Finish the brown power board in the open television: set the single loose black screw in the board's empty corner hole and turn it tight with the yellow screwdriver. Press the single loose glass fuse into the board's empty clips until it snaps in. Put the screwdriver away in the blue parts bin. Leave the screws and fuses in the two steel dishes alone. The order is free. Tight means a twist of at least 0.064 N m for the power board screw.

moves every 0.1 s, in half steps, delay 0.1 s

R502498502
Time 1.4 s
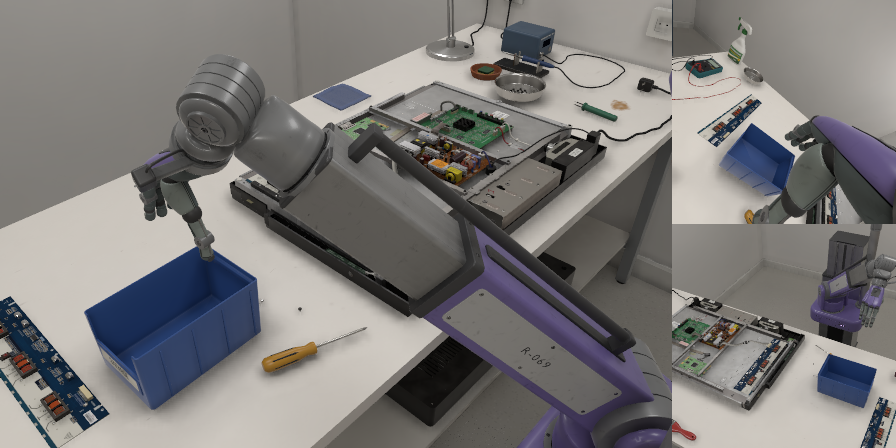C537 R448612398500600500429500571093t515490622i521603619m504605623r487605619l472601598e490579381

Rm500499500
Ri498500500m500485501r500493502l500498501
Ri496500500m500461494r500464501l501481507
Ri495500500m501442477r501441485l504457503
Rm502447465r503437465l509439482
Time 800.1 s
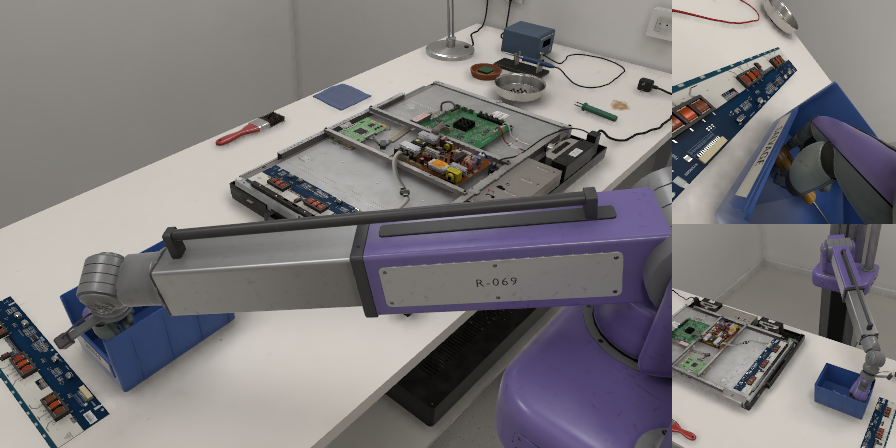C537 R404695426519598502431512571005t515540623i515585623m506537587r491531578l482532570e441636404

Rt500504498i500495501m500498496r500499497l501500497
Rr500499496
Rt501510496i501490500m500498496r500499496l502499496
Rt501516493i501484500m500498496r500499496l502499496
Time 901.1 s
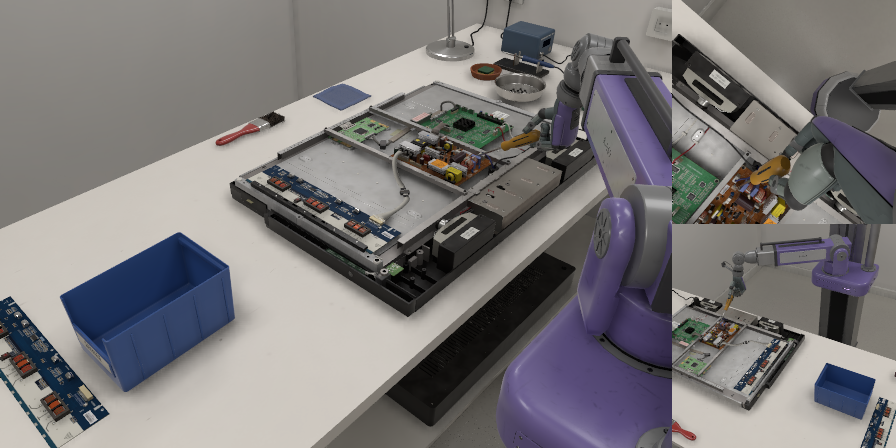C537 R600658534443559557541581458003t515529622i516561622m507533570r492529564l482531557e610605489

hold
hold
hold
hold
hold
hold
R500498500
hold
hold
hold
R500498500
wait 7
R500498498
hold
hold
hold
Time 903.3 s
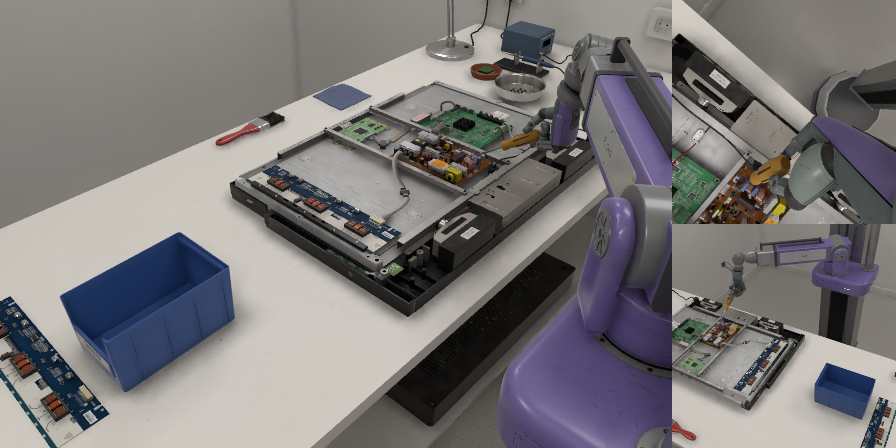C537 R600657534443559557541581458003t515529622i516561622m507533570r492529564l482531557e610605489

hold
hold
hold
R502500498
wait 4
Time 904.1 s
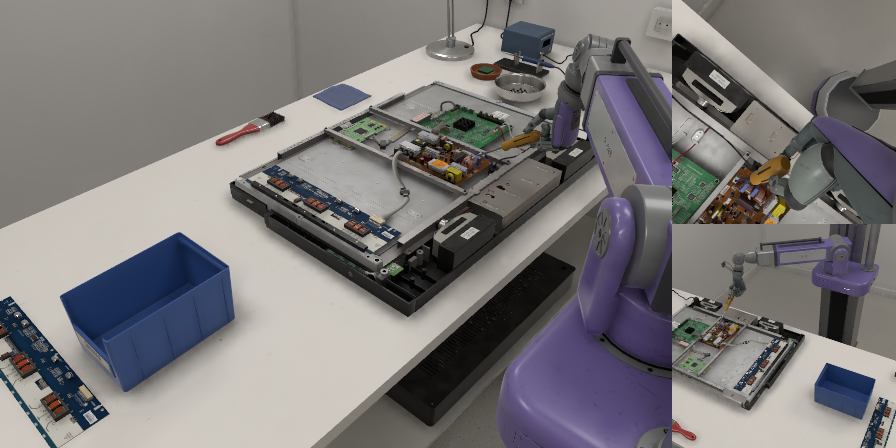C537 R600658534443559557541581458003t515529622i516561622m507533570r492529564l482531557e610605489

hold
R500498498
hold
hold
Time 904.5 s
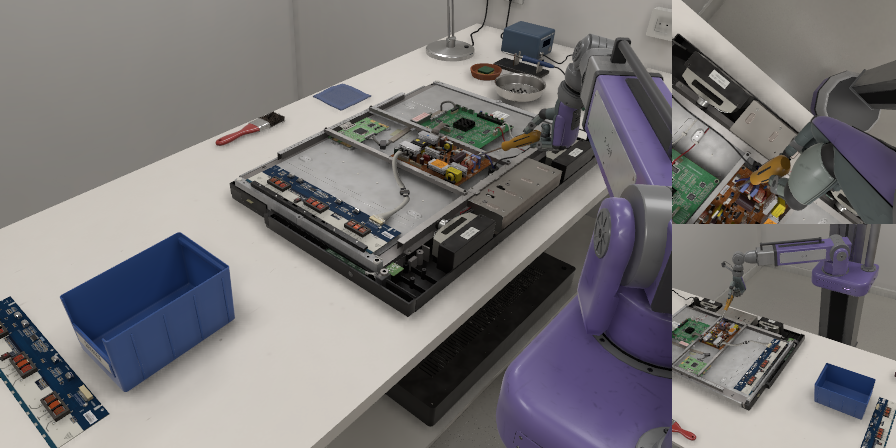C537 R600658533443559557541581458003t515529622i516561622m507533570r492529564l482531557e610605489

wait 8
R502498498
hold
hold
hold
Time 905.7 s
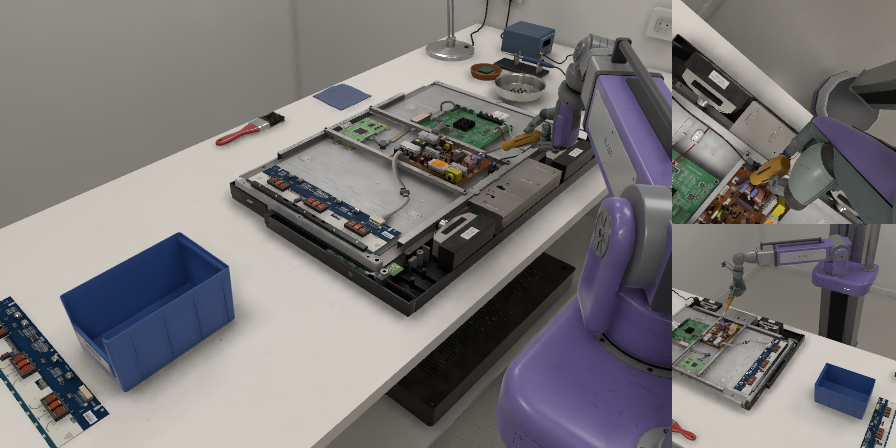C537 R600657533443559557541581458003t515529622i516561622m507533570r492529564l482531557e610605489

hold
hold
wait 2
R502500498
hold
